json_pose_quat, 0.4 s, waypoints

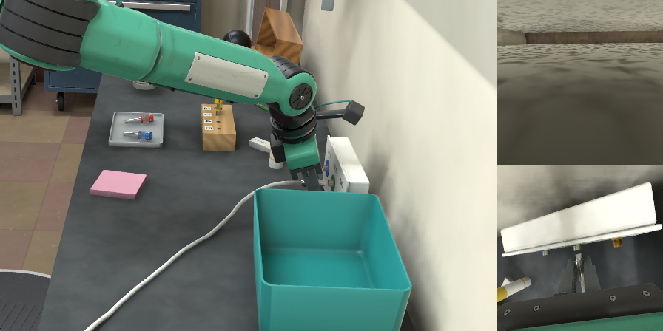R 691 -227 851, 28 34 -90, 19 -94 -30, 12. L 683 76 1086, 0 0 -100, 0 -100 0, 110. Camera 680 -1400 1424, -7 90 -43, 99 11 7
{"right": {"position": [0.691, -0.227, 0.851], "rotation": [0.166, -0.971, -0.069, -0.156], "gripper": 0.012}, "left": {"position": [0.683, 0.076, 1.086], "rotation": [0.001, -1.000, -0.001, 0.001], "gripper": 0.110}}

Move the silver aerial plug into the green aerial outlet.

{"right": {"position": [0.695, -0.227, 0.851], "rotation": [0.166, -0.971, -0.069, -0.157], "gripper": 0.000}}
